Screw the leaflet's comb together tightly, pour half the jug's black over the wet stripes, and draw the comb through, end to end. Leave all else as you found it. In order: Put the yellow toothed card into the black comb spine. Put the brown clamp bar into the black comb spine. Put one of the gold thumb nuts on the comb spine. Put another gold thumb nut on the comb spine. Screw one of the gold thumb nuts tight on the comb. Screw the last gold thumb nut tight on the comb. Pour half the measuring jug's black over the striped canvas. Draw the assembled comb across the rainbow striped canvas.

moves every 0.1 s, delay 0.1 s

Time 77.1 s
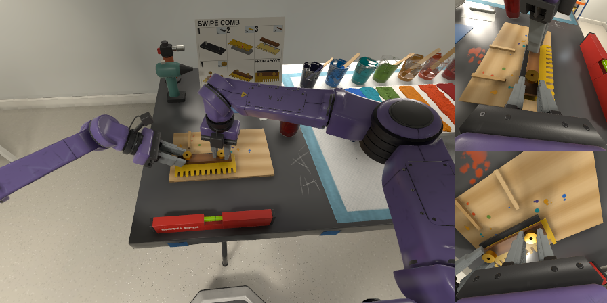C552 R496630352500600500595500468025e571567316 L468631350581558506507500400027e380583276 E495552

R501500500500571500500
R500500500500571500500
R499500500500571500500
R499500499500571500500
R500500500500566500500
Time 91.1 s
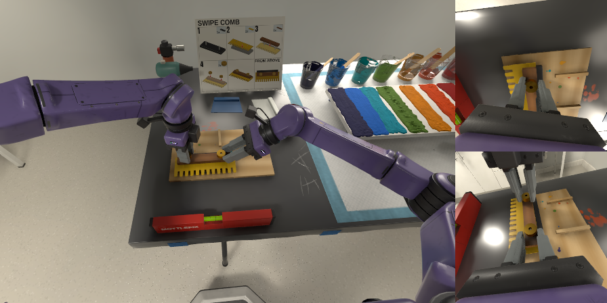C552 R498630352418557494492500600027e604596298 L471630350500600500532500595025e412547297 E495552

L500500499500576500500
L500500499500576500500
L500500499500576500500
L500500500500575500500
L500500500500575500500
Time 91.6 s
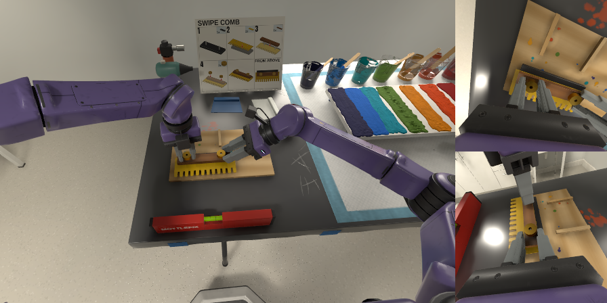C552 R498630352418557493492500600027e604596298 L471630350500600500599500514025e412547297 E495552

L500500500500576500500
L500500500500576500500
L500500500500576500500
L500500500500576500500
L500500500500576500500
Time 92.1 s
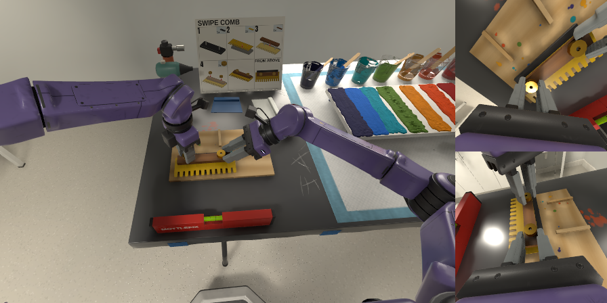C552 R498630352418557493492500600027e604596298 L471630350500600500557500418025e411548297 E495552

L500500500500576500500
L500500500500576500500
L500500500500576500500
L500500500500576500500
L500500500500576500500
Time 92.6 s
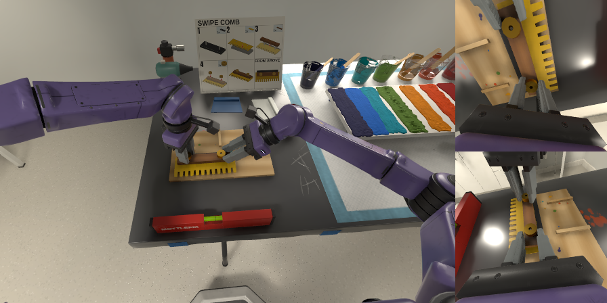C552 R498630352418557493492500600027e604596298 L471630350500600500452500413025e411548297 E495552

L500500500500575500500
L500500500500575500500
L500500500500576500500
L500500500500563500500
L500500500500539500500
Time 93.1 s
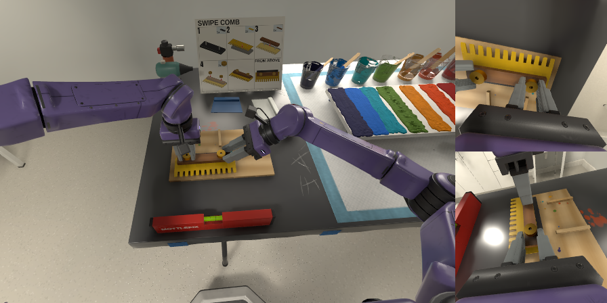C552 R498630352418557493492500600027e604596298 L471630350500600500400500503025e411548297 E495552

L500500500500517500500
hold
hold
hold
L500500500500498500510
L500500500500493500509e502497500
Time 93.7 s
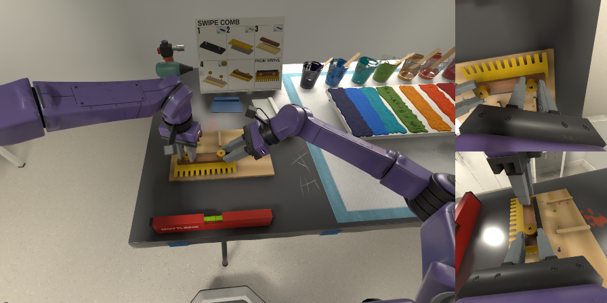C552 R498630352418557493492500600027e604596298 L471630350500600500404500527025e411548297 E495552

L500500500500472500500
L500500500500450500500
L500500500500433500500
L500500500500427500500
L500500500500425500500
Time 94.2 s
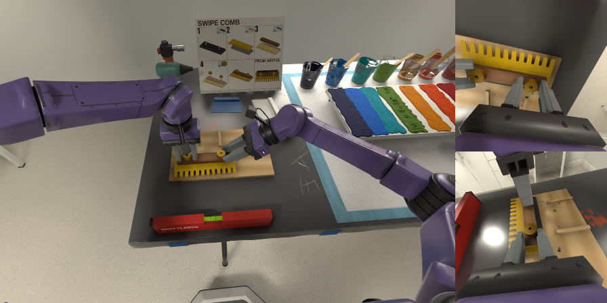C552 R498630352418557493492500600027e604596298 L471630350500600500402500480034e412548297 E495552

L500500500500425500500
L500500500500424500500
L500500500500424500500
L500500500500424500500
L500500500500424500500
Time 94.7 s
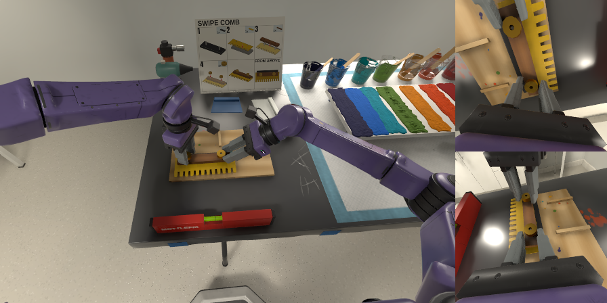C552 R498630352418557493492500600027e604596298 L471630350500600500473500404034e412548297 E495552

L500500500501424500500e501497499
L500500500501424500500
L500500500500425500500
L500500499500425500500
L500500499500424500500
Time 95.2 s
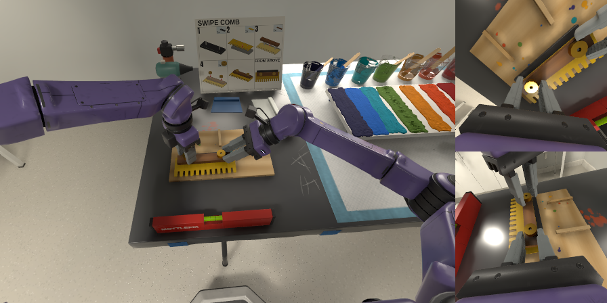C552 R498630352418557494492500600027e604596298 L471630350500600500574500433034e412547297 E495552

L500500500500424500500
L500499500500424500500
L500500500500424500500
L500500500500424500500
L500500500500424500500
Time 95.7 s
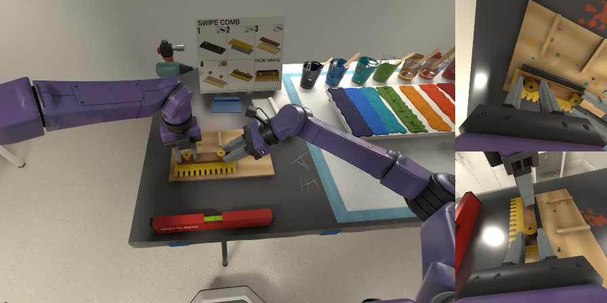C552 R498630352418557493492500600027e604596298 L471630350500600500593500537034e412547297 E495552

L500500500500424500500
L500500500500425500500e502497500
L500500500500425500500
L500500500500425500500
L500500500500424500500
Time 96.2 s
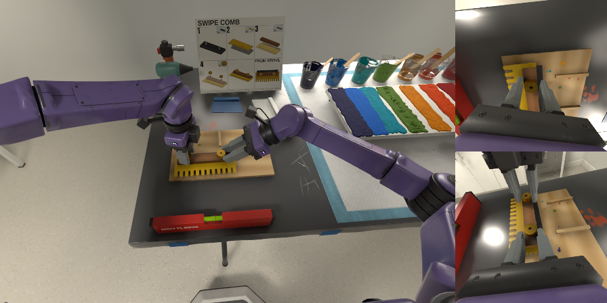C552 R498630352418557493492500600027e604596298 L471630350500600500509500600034e412547297 E495552

L500500500500428500500
L500500500500448500500
hold
hold
hold
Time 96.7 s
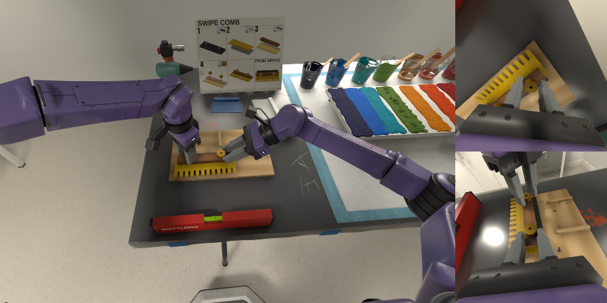C552 R498630352418557493492500600027e604596298 L471630350500600500429500571034e412547297 E495552

hold
hold
L500500499500502500466
L500500499500507500500
L500500500500528500500
L500500500500550500500
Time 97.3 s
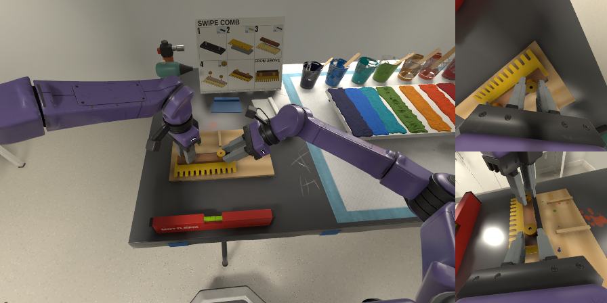C552 R498630352418557493492500600027e604596298 L471630350500600500430500571024e412547297 E495552

L500500500500567500500
L500500500500573500500
L500500500500575500500
L500500500500576500500
L500500500500576500500
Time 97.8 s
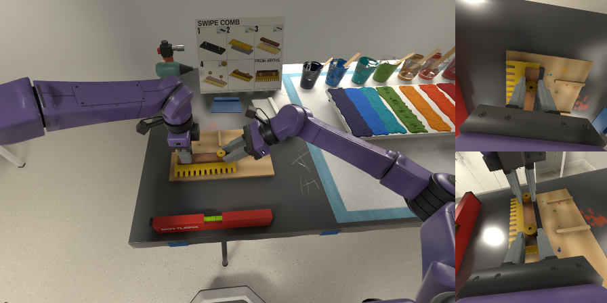C552 R498630352418557493492500600027e604596298 L471630350500600500510500599024e412548297 E495552

L500500500500576500500
L500500500500576500500
L500500500500576500500
L500500500500576500500
L500500500500576500500
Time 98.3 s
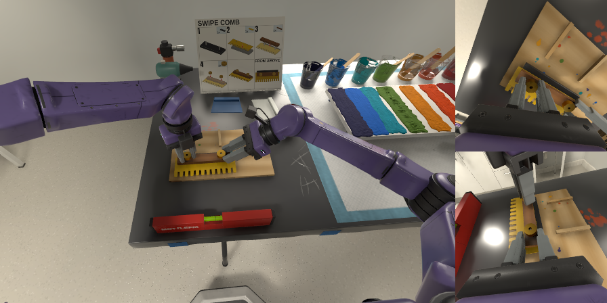C552 R498630352418557493492500600027e604596298 L471630350500600500594500535024e411548297 E495552

L500500500500576500500
L500500500500576500500
L500500500500576500500
L500500500500576500500
L500500500500576500500
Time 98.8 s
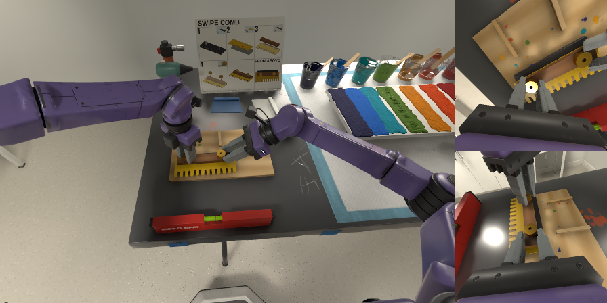C552 R498630352418557494492500600027e604596298 L471630350500600500573500432024e411548297 E495552

L500500500500575500500
L500500500500575500500
L500500500500576500500
L500500500500576500500
L500500500500576500500
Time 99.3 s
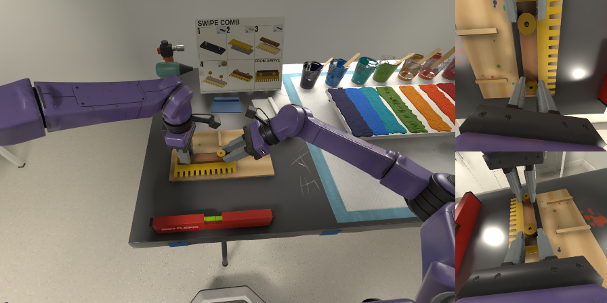C552 R498630352418557494492500600027e604596298 L471630350500600500472500404024e411548297 E495552

L500500500500576500500
L500500500500576500500
L500500500500576500500
L500500500500572500500
L500500500500551500500
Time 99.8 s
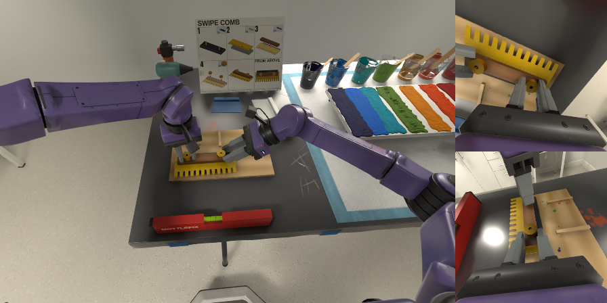C552 R498630352418557494492500600027e604596298 L471630350500600500402500482024e411548297 E495552

L500500500500527500500
hold
hold
L500500500500501500500
hold
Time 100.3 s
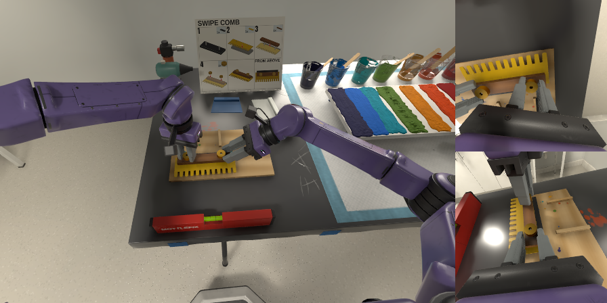C552 R498630352418557494492500600027e604596298 L471630350500600500404500527024e411548297 E495552

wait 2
L500500500500498500510
L500500500500492500500
L500500500500472500500e501497499
L500500500500450500500
L500500500500433500500
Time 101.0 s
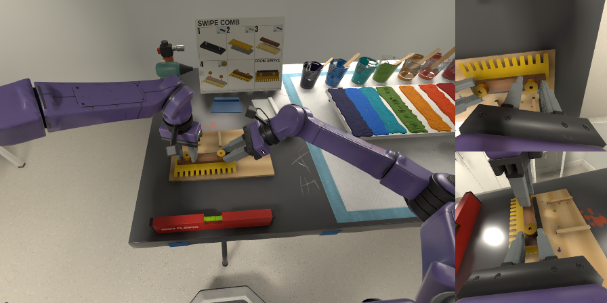C552 R498630352418557494492500600027e604596298 L471630350500600500401500517034e411548297 E495552

L500500500500427500500
L500500499500425499500
L500500500500424500500
L500500500500424500500
L500500500500424500500
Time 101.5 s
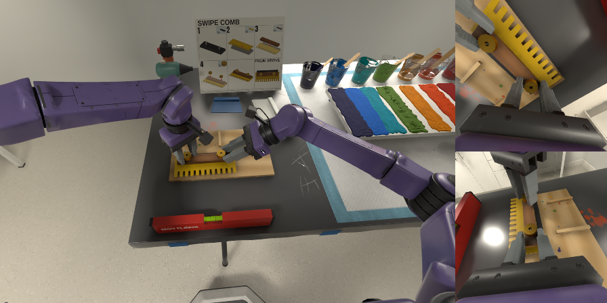C552 R498630352418557494492500600027e604596298 L471630350500600500434500424034e411548297 E495552

L500500500500424500500
L500500500500424500500
L500500500500424500500e501497499
L500500500500425500500
L500499500500425500500
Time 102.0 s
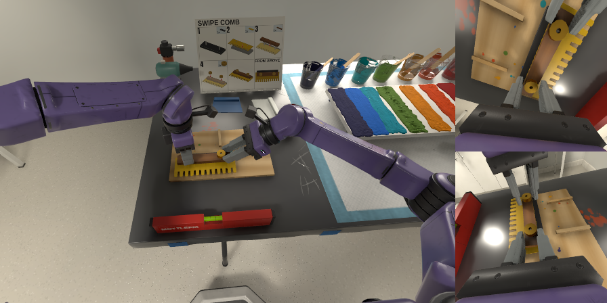C552 R498630352418557494492500600027e604596298 L471630350500600499539499408034e412548297 E495552

L500500499500424500500
L500500500500424500500
L500500500500424500500
L500500500500424500500
L500500500500424500500
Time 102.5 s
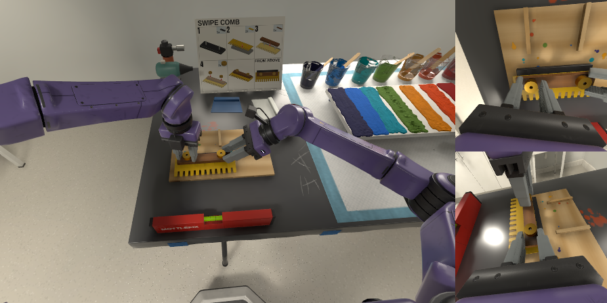C552 R498630352418557494492500600027e604596298 L471630350500600500600500493034e412547297 E495552

L500500499500424500500
L500500500500425500500
L500500500499425500500
L500500500499424500500
L500500500500424500500
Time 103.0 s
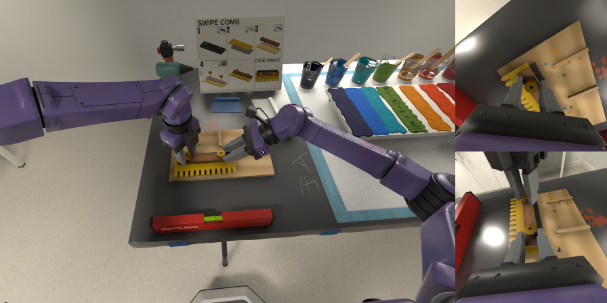C552 R498630352418557494492500600027e604596298 L471630350500600500551500586034e411548297 E495552

L500500500500424500500
L500500500500424500500e501498500
L500500500500428500500
L500499500500449500500
L500500500500473500500
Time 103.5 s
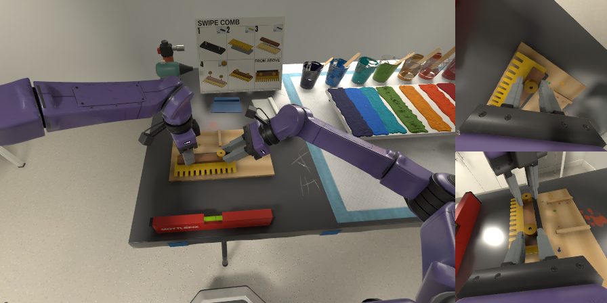C552 R498630352418557494492500600027e604596298 L471630350500600500446500584034e412548297 E495552

hold
hold
hold
hold
L500499499500502500466
L500499499500507500500
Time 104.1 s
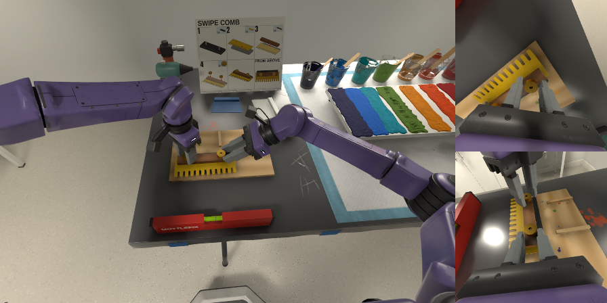C552 R498630352418557494492500600027e604596298 L471630350500600500428500569034e412548297 E495552

L500499500500528500500
L500500500500550500500
L500500500500567500500
L500500500500573500500
L500499500500575500500
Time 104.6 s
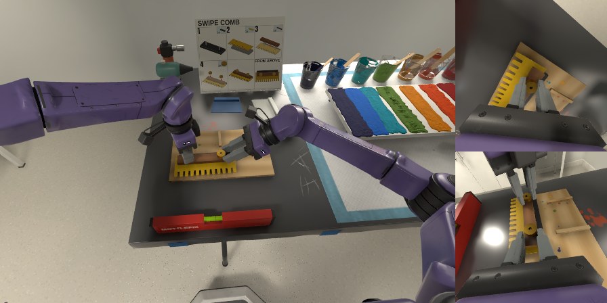C552 R498630352418557494492500600027e604596298 L471630350500600500467500594023e411548297 E495552

L500499500500576500500
L500499500500576500500
L500499500500576500500
L500499499500576500500
L500499499500576500500
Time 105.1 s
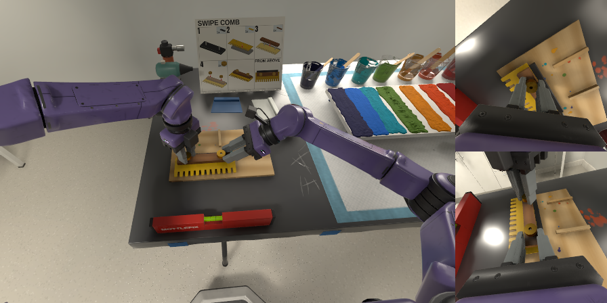C552 R498630352418557493492500600027e604596298 L471630350500600500569500572023e411548297 E495552

L500499499500576500500
L500499500500576500500
L500500500500576500500
L500500500500576500500
L500499500500576500500
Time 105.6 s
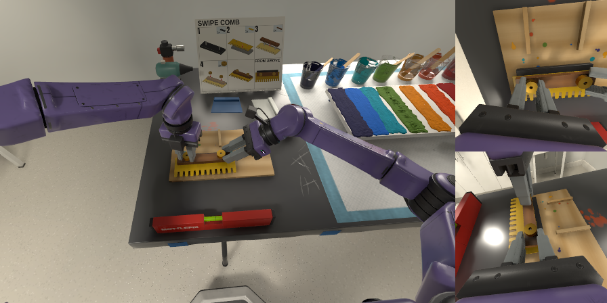C552 R498630352418557493492500600027e604596298 L471630350500600500595500470023e412548297 E495552

L500499500500576500500
L500499500500576500500
L500499500500575499500
L500499500500575499500
L500499500500576499500
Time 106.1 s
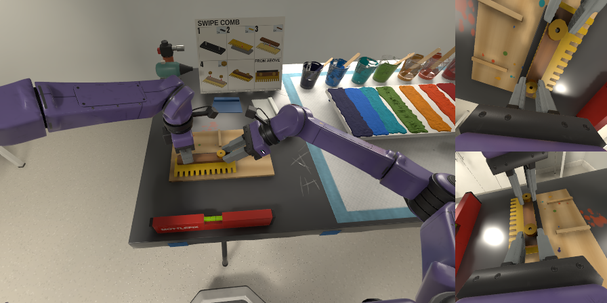C552 R498630352418557493492500600027e604596298 L471630350500600500516500401023e412548297 E495552

L500499500500576500500
L500499499500576500500
L500499499500576500500
L500499499500576500500
L500499500500576500500
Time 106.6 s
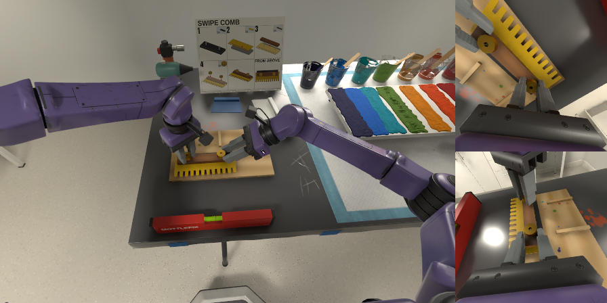C552 R498630352418557493492500600027e604596298 L471630350500600500419500442023e411548297 E495552

L500499500500572500500
L500499500500551499500
L500499500500528499500
hold
hold
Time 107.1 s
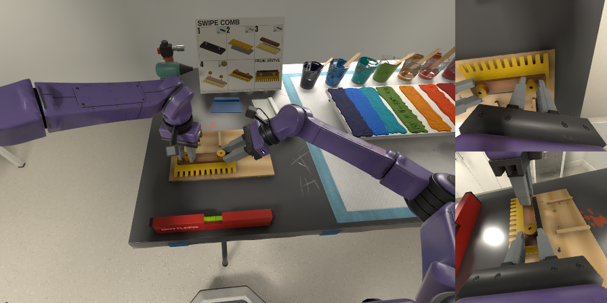C552 R498630352418557493492500600027e604596298 L471631350500600500403500525023e411548297 E495552

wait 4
L500498499
hold
hold
L500498499500498500511
L500498500500492500500
L500498500500472499500e501496499
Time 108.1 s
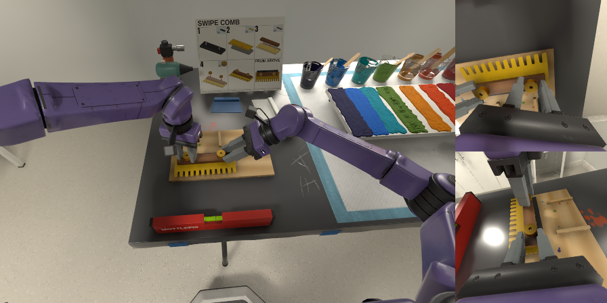C552 R498630352418557493492500600027e604596298 L471630350500600500403500526034e411548297 E495552

L500500500500451499500
L500500500500436500500
L500500499500430500500
L500500499500427500500
L500500500500427500500
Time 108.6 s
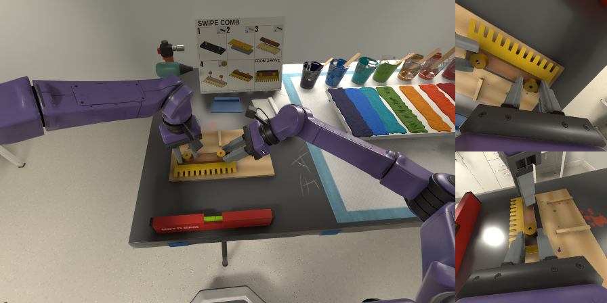C552 R498630352418557493492500600027e604596298 L471630350500600500412500452034e412547297 E495552

L500500500500427500500
L500500500500427500500
L500500500500426500500
L500500500500426500500
L500500500500427500500
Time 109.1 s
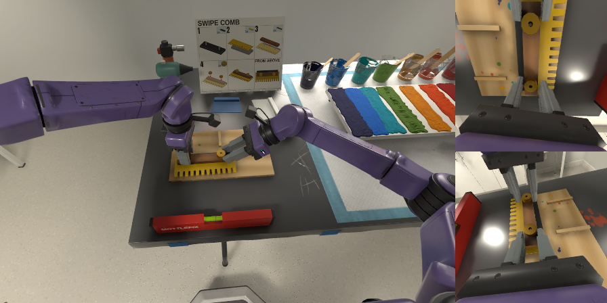C552 R498630352418557493492500600027e604596298 L471630350500600500500500400034e411547297 E495552

L500500500500427500500
L500500500500427500500
L500500500500427500500
L500500500500427500500
L500500500500427500500
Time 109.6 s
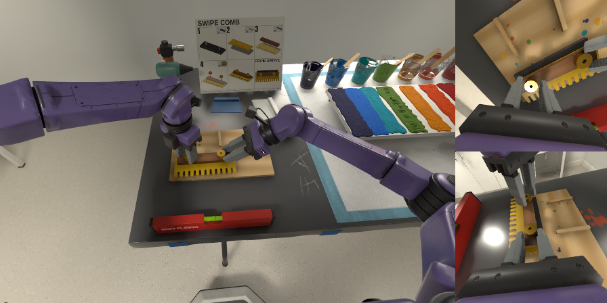C552 R498630352418557493492500600027e604596298 L471630350500600500588500452034e411548297 E495552

L500500500500426500500e501497499
L500500500500426500500
L500500500500427500500
L500500499500427500500
L500500500500427500500
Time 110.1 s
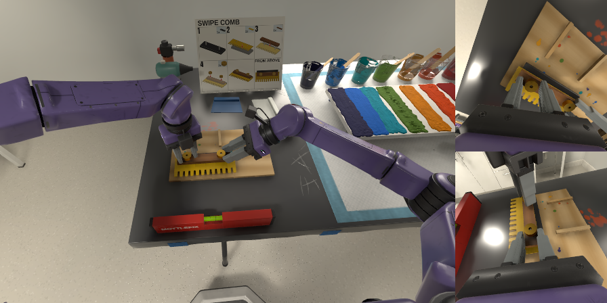C552 R498630352418557493492500600027e604596298 L471630350500600500584500554034e411547297 E495552

L500500500500430500500
L500500500500450500500
hold
hold
hold
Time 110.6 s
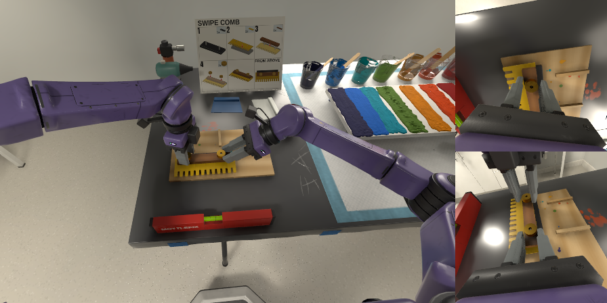C552 R498630352418557494492500600027e604596298 L471630350500600500524499597034e411547297 E495552

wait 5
L500501500
hold
hold
hold
L500500500500501500466
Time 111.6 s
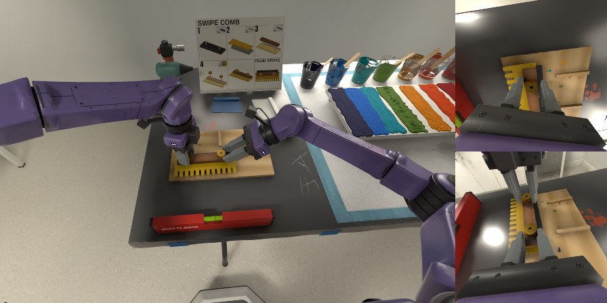C552 R498630352418557494492500600027e604596298 L471630350500600500524500597034e411547297 E495552

L500500500499507500500
L500500500499526500500
L500500500500547500500
L500500500500562500500
L500500500500568500500
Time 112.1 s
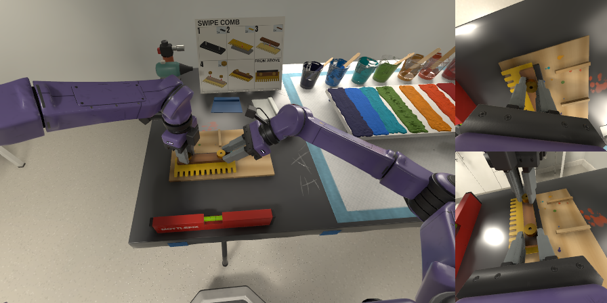C552 R498630352418557493492501600027e604596298 L471630350500600500547500588023e411548297 E495552

L500500500500569500500
L500500500500570500500
L500500500500570500500
L500500500500571500500
L500500500500570500500
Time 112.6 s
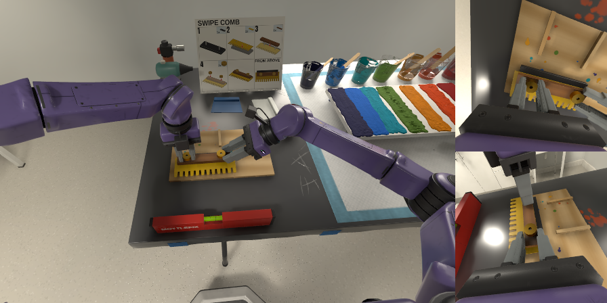C552 R498630352418557493492500600027e604596298 L471630350500600500600500508023e411548297 E495552

L500500500500570500500
L500500500501570500500
L500500500501571500500
L500500500501571500500
L500500500500571500500
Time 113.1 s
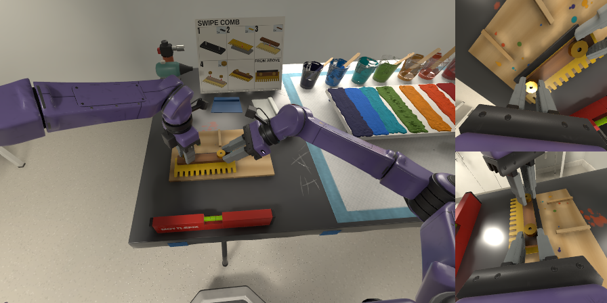C552 R498630352418557494492500600027e604596298 L471630350500600500558500419023e411548297 E495552

L500500500500571500500
L500500500500571500500
L500500500500571500500
L500500499500568500500
L500500499500556500500
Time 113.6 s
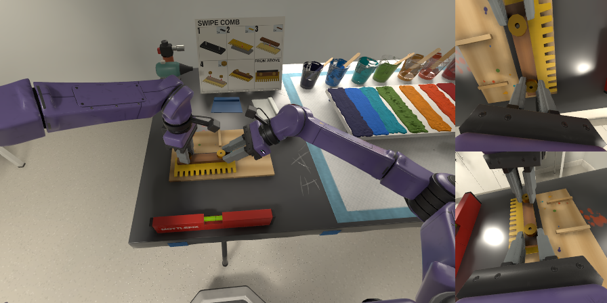C552 R498630352418557494493500600027e604596298 L471630350500600500461500408023e411548297 E495552

L500500499500542500500
L500500499500531500500
L500500500500526500500
L500500500500525500500
L500500500500523500500
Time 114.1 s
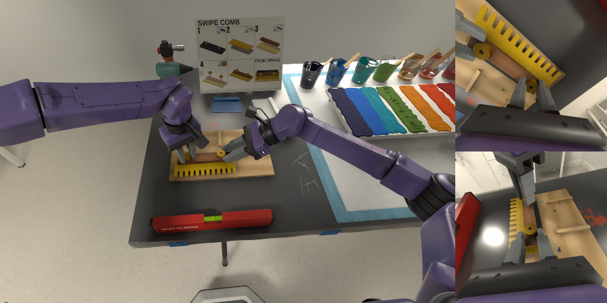C552 R498630352418557494493500600027e604596298 L471630350500600500415500448023e411548297 E495552

L499500499500517500500
hold
L499500500
hold
hold
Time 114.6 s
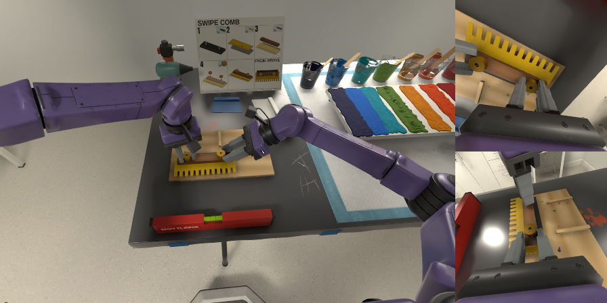C552 R498630352418557494493500600027e604596298 L471630350500600500406500466024e411548297 E495552

R500500500500499500519 L500500500500501500522
hold
hold
hold
R501498500
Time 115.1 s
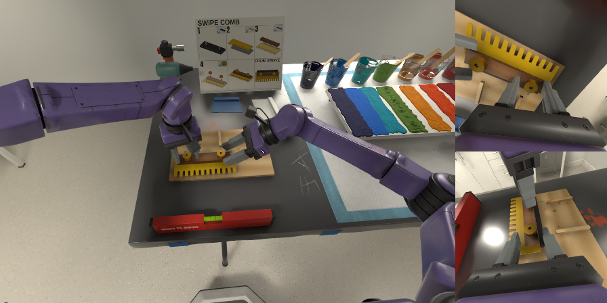C552 R498630352418557493492500600046e604596298 L471630350500600500405500467046e411548297 E495552

R505490500
R510480501 L500499500500496500500
R513473501 L502496500500477500500e503495500
R515470501 L504493500500456500500
R516471500 L506492500500439500500
